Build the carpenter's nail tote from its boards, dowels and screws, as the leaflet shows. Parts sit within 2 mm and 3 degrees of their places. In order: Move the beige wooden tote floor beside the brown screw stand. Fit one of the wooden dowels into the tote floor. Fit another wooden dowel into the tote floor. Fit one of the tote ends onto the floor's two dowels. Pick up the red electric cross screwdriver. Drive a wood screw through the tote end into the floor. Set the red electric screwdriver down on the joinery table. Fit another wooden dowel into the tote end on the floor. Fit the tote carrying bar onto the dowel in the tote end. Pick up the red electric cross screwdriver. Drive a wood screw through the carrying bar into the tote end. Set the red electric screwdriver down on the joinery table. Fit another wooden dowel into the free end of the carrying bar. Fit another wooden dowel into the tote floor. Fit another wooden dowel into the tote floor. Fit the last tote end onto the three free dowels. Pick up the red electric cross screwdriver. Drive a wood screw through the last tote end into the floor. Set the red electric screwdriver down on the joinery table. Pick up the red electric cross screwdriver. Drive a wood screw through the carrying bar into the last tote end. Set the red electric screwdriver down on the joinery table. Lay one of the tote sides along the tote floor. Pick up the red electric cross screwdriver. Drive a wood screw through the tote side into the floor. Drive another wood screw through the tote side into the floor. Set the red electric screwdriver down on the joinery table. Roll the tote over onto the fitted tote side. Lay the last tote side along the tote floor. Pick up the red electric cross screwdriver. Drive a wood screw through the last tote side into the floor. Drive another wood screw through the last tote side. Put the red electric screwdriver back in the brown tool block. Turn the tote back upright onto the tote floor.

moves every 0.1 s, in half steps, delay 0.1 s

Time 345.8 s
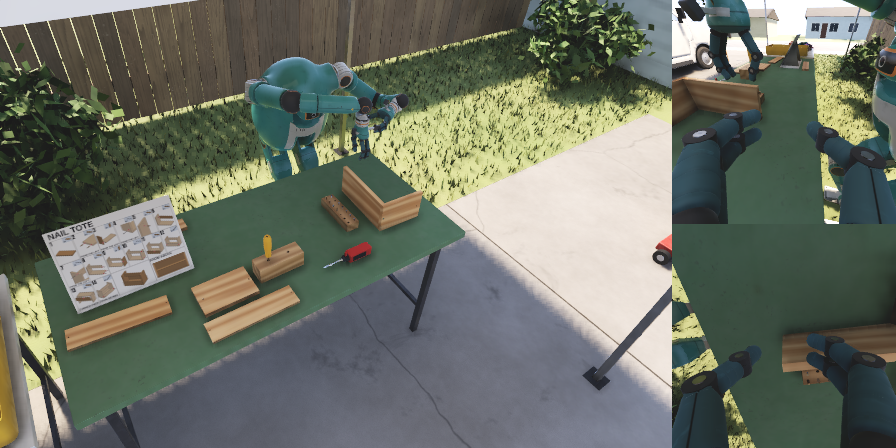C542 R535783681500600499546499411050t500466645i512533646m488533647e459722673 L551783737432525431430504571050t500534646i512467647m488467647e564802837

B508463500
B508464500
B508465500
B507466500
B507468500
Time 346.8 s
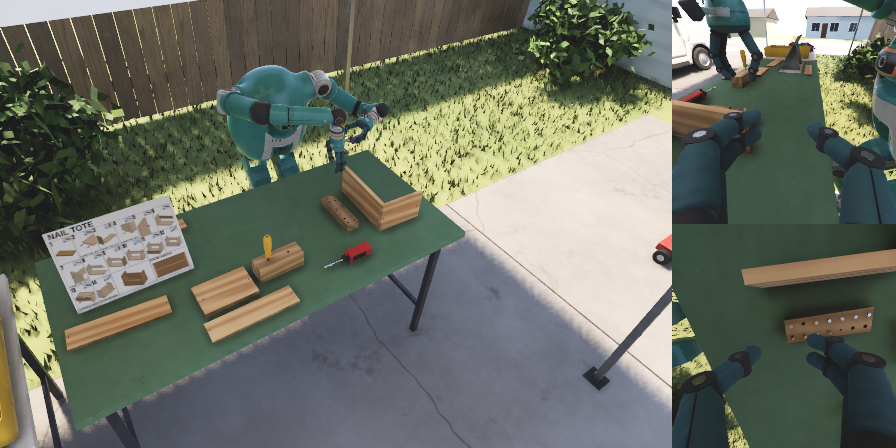C542 R509783656500600499546499411050t500466645i512533646m488533647e434722648 L526783712432526431430504571050t500534646i512467647m488467647e539802812

B504481500
B503483499
B503486499
B503488500
B502491501
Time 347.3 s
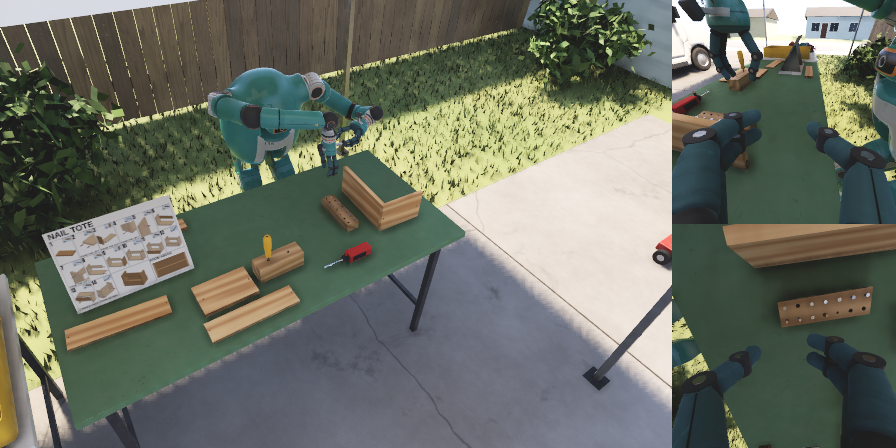C542 R502783649500600499546499411050t500466645i512533646m488533647e427722642 L518783705432526432430504571050t500534646i512467647m488467647e533802806

B501494500
B501497500
hold
hold
hold
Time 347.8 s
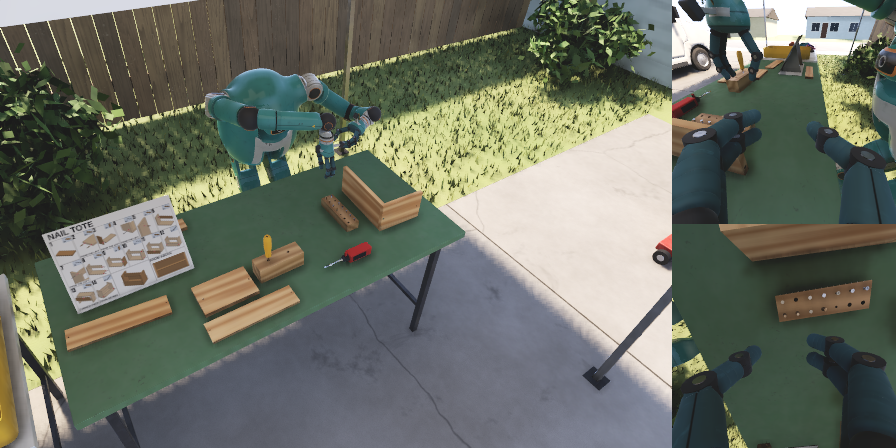C542 R500783647500600499546500411050t500466645i512533646m488533647e426722641 L517783703432526432430504571050t500534646i512467647m488467647e531802805

hold
R479504494t500496500i500504500m500503500
R458508487t500488500i500512500m500512500
R433514478502498498500t500483500i500517500m500517500
R413516473
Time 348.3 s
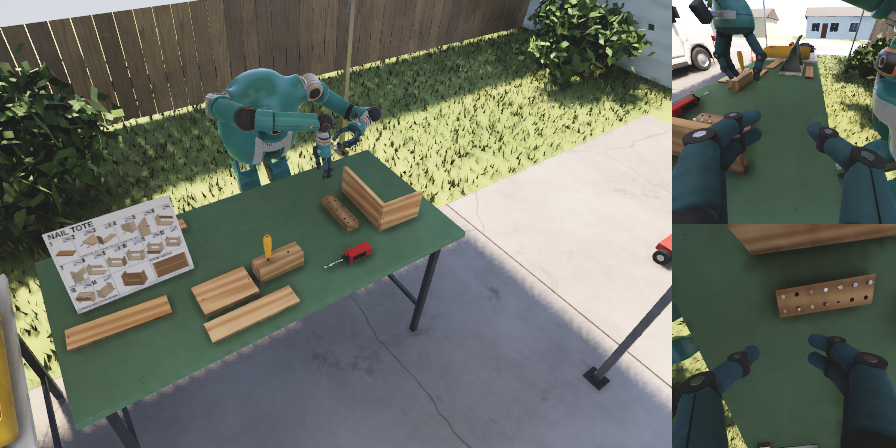C542 R495785646500600499547499411063t500459645i512539647m488539647e418721635 L517783703432525432430504571050t500534646i512467647m488467647e531802805

R402518469502498498500e400494458
R400518469503498496500
R398520470
R398520470502498498500
R398520468
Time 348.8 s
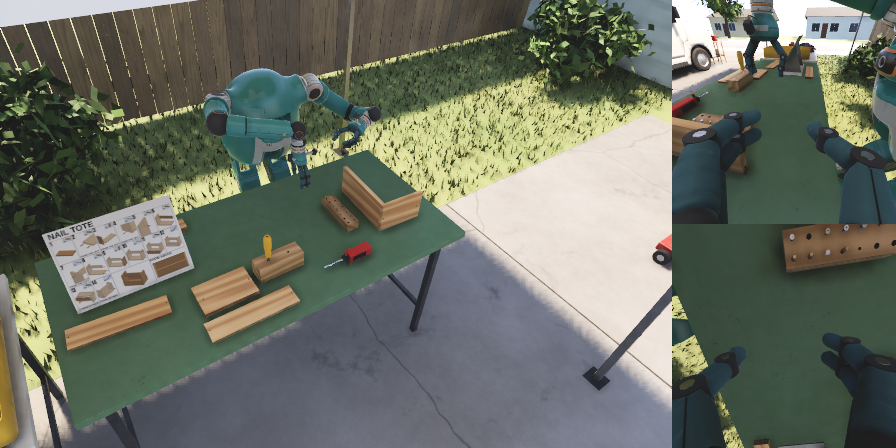C542 R468790637503600501548500412084t500449645i512550646m488550647e390722626 L517783703432525431430504571050t500534646i512467647m488467647e531802805

R398520468502498498500e393502496
R398520468
R398518468502498500500
R398520468502496498500
R398520468
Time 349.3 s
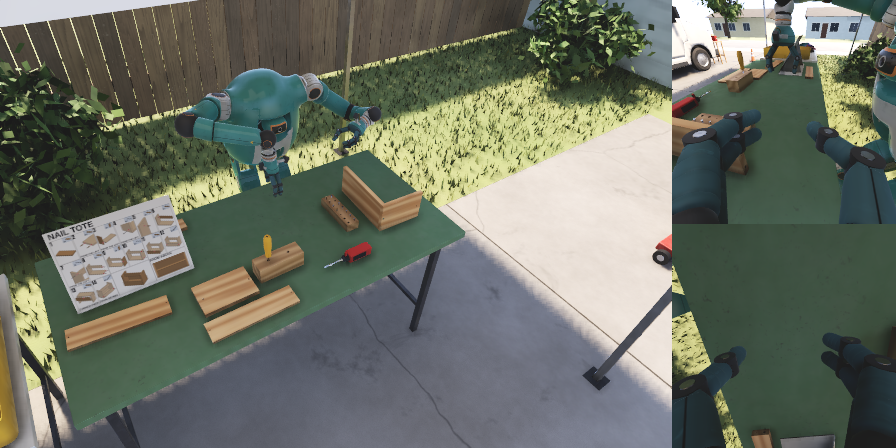C542 R440795628505600503550500413085t500449645i512550646m488550647e361724627 L517783703432525432430504571050t500534646i512467647m488467647e531802805

R398520468500498498500
R398520470
R398520470502498498500
R398520468
R398520468502498498500
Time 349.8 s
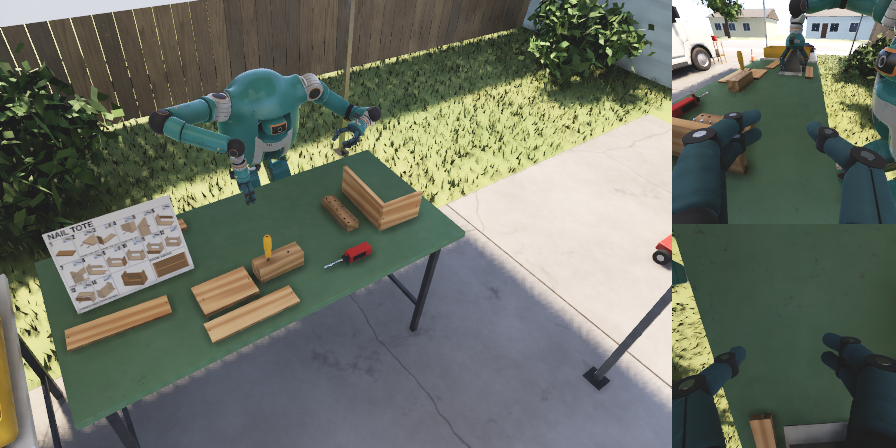C542 R413801620507600504552500415085t500449645i512550646m488550647e336727638 L517783703432525431430504571050t500534646i512467647m488467647e531802805

R398518468
R398518468500498498500
R398520470502496498500
R398520470
R398520468500498500500
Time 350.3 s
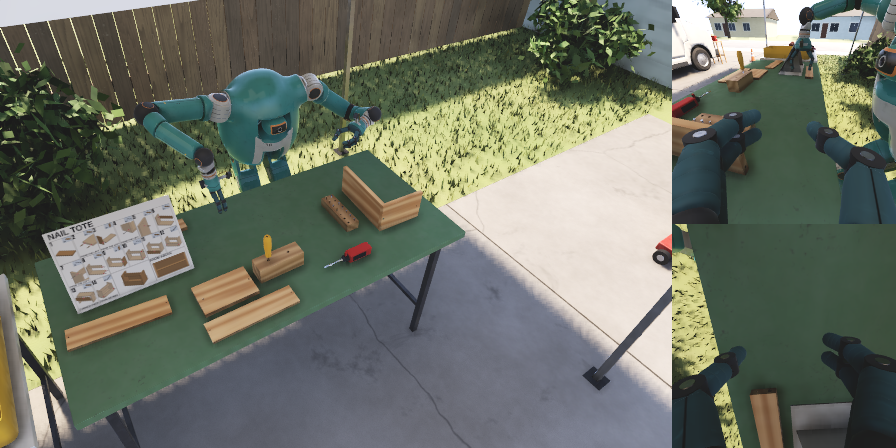C542 R385806611509599506554500416085t500449645i512550646m488550647e321726651 L517783703432525431430504571050t500534646i512467647m488467647e531802805

R398520468500498498500
R398520468
R398520470502498498500
R398520470
R401518471500498498500
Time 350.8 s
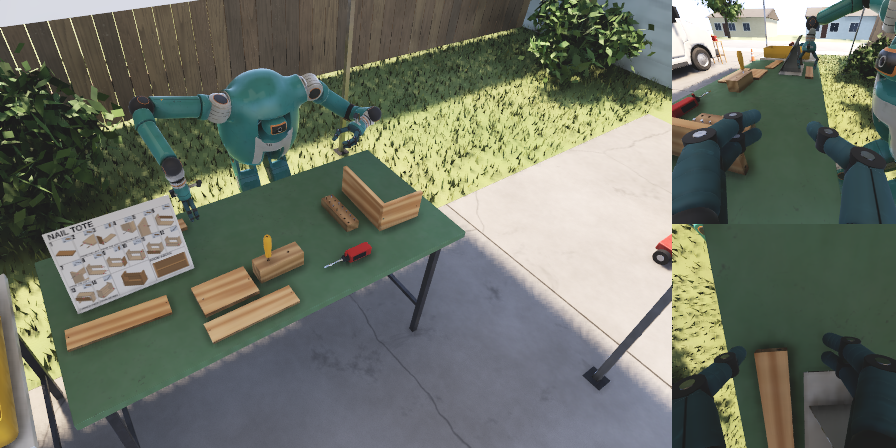C542 R358811602511599508555500417085t500449645i512550646m488550647e316725658 L517783703432525432430504571050t500534646i512467647m488467647e531802805

R409516472500496498500
R429514478
R452510486
R475504494
R492502499500500500500
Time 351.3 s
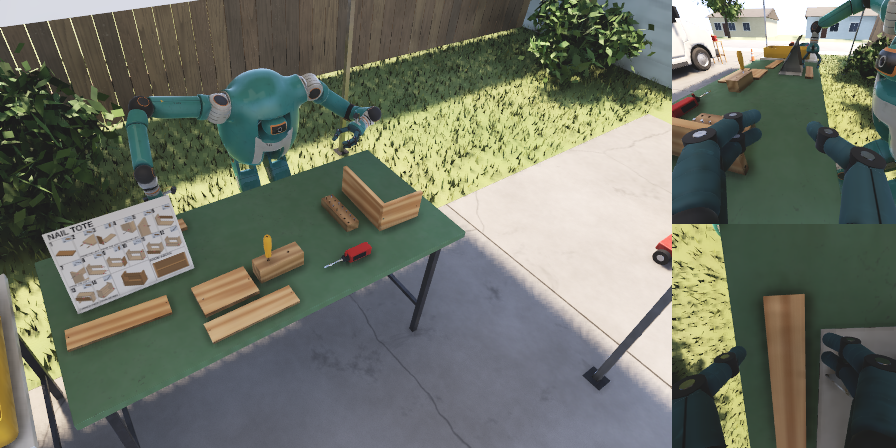C542 R339815596512599508556500417085t500449645i512550646m488550647e316726657 L517783703432526432430504571050t500534646i512467647m488467647e531802805

hold
hold
R506512499
R512526500
R514536500
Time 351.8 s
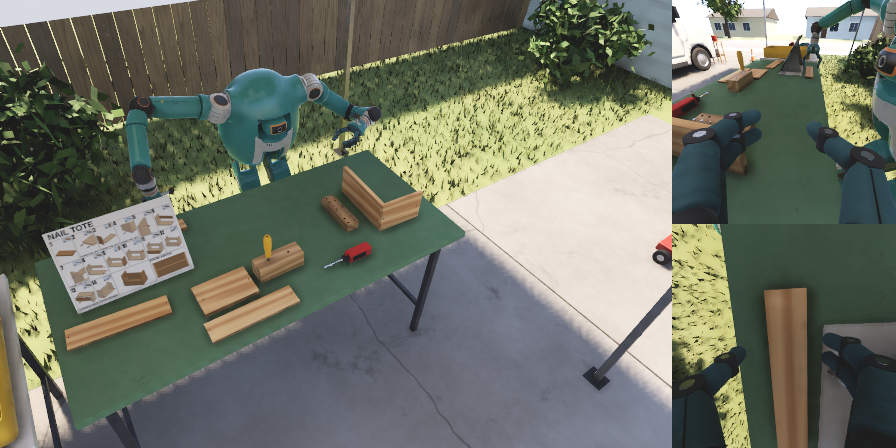C542 R339817596513599508556500417085t500449645i512550646m488550647e317726656 L517783703432526432430504571050t500534646i512467647m488467647e531802805

R512540500
R508540501
R504536501
R502532500
R500526500
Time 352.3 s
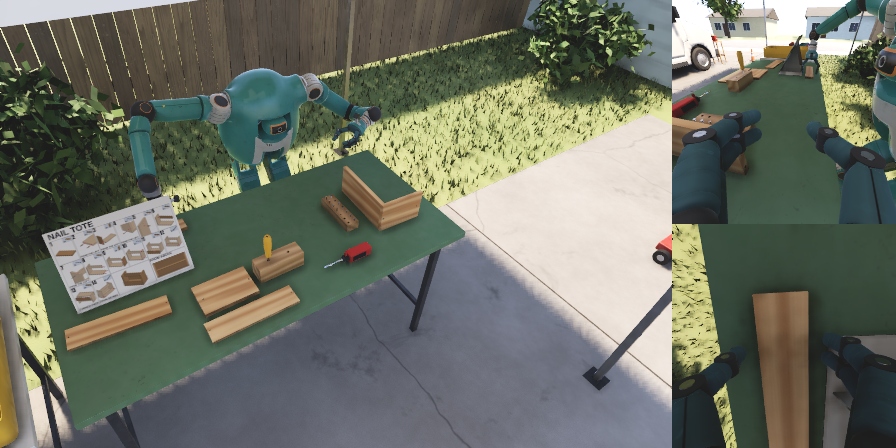C542 R342827596513599508556500417085t500449645i512550646m488550647e319729652 L517783703432526432430504571050t500534646i512467647m488467647e531802805

R500516500
hold
R498506502
hold
Rt500506500i500495500m500495500
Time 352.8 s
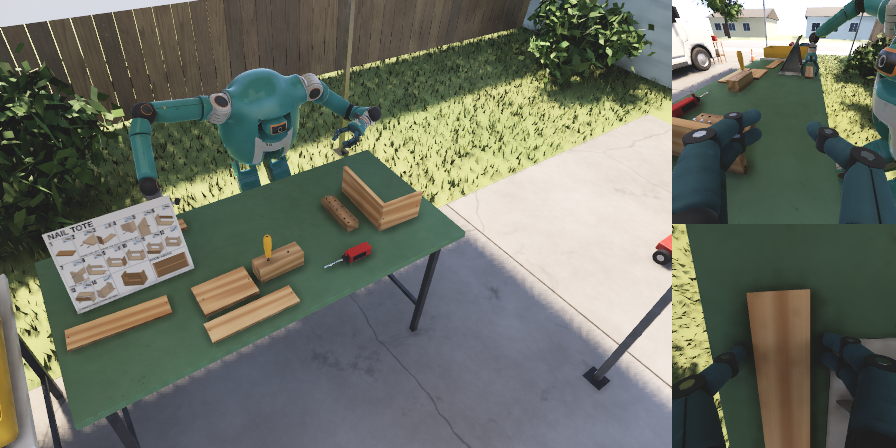C542 R342829596513599507556499417084t500449645i512550646m488550646e319729652 L517783703432525432430504571050t500534646i512467647m488467647e531802805

Rt500514500i500488500m500487500
Ri500488500
Rt500508500i500488500m500487501
Rt500492500i500488500m500487501
Ri500490500m500488500
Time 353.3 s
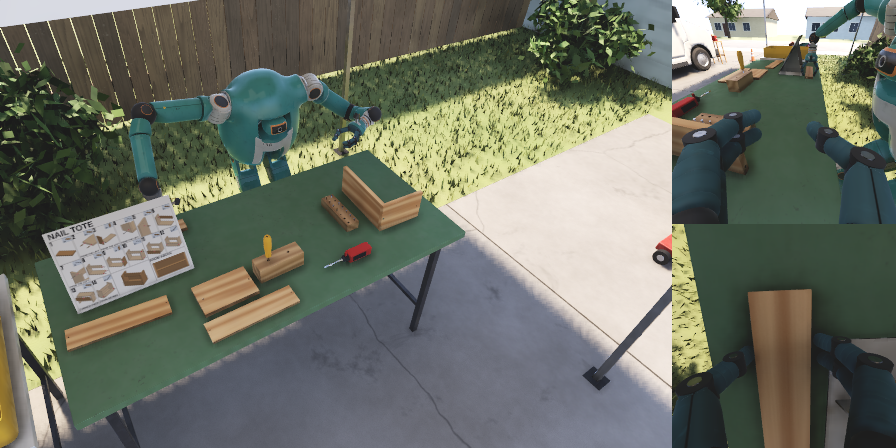C542 R342829596513599507556498417063t500461645i512537646m488544646e319729652 L517783703432525432430504571050t500534646i512467647m488467647e531802805

R497506504i500501500m500488500
Rm500488500
Rt500509500i500494499m500495500
Rt500528496i500479495m500483497
Rt500543488i500467489m500471492
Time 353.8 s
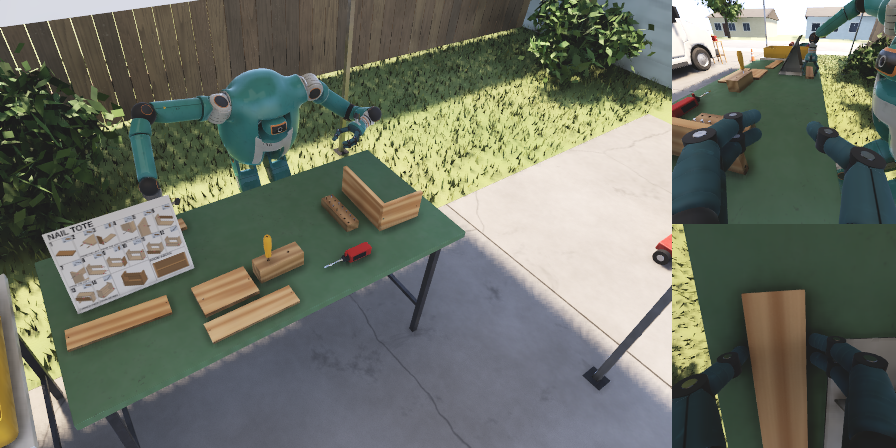C542 R342829596513599507556498417061t500456646i512531646m488537646e319730652 L517783703432525432430504571050t500534646i512467647m488467647e531802805

Rt500543485i500465487m500468491
R497504504504500501500t500544483i500461485m500470491
Ri500460485
hold
hold
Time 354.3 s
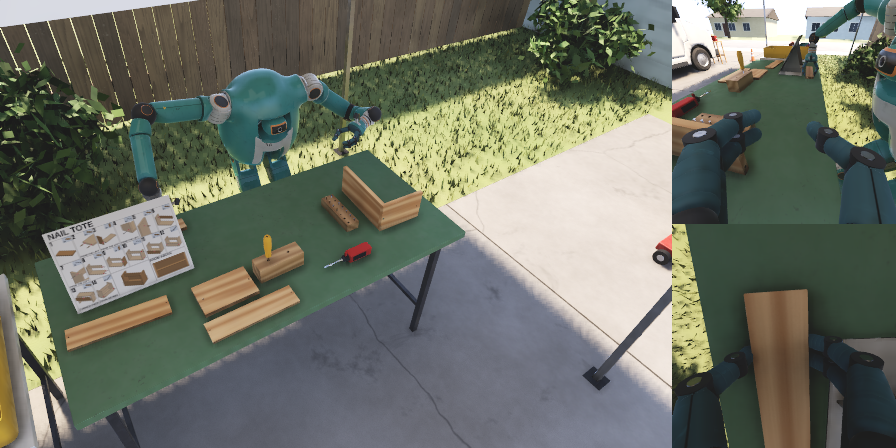C542 R342829596513599508556499417053t500461645i512531646m488531645e319730652 L517783703432525432430504571050t500534646i512467647m488467647e531802805

R500490502
R500474502
R500458500
R500454500
R500458500
R502464498
